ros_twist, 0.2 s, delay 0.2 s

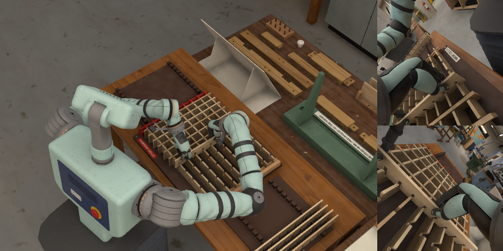R 495 -75 78, 0 1 -100, 17 98 1, 2, tips 13 31 105, 18 45 105, 4 45 105. L 346 -45 78, -1 -1 -100, 19 98 -1, 2, tips 12 -30 105, 19 -44 106, 3 -45 105. Base. Camera -418 -753 1585, 46 41 -78, 66 -75 0

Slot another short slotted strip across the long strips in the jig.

right_twist: {linear: {x: -0.002, y: 0.003, z: -0.028}, angular: {x: 0.00, y: 0.00, z: 0.03}}
right_gripper: {position: 0.000}
right_thumb: {thumb_x: 0.000, thumb_y: 0.000, thumb_z: 0.000}
right_index: {index_x: 0.000, index_y: 0.000, index_z: 0.000}
right_middle: {middle_x: 0.000, middle_y: 0.000, middle_z: 0.000}
left_twist: {linear: {x: -0.001, y: -0.001, z: -0.026}, angular: {x: 0.00, y: 0.00, z: 0.00}}
left_gripper: {position: 0.000}
left_thumb: {thumb_x: 0.000, thumb_y: 0.000, thumb_z: 0.000}
left_index: {index_x: 0.000, index_y: 0.000, index_z: 0.000}
left_middle: {middle_x: 0.000, middle_y: 0.000, middle_z: 0.000}
cmd_vel: {linear: {x: 0.000, y: 0.000}, angular: {z: 0.00}}
